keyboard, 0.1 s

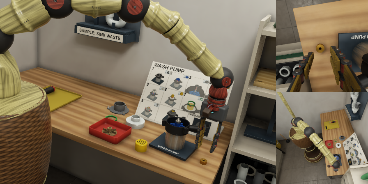R 332 584 1026, -2 100 0, -84 -1 54, 42. Base. Camera 666, 4 36 93, 99 -11 0

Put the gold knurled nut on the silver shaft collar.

> d1 f6 s1
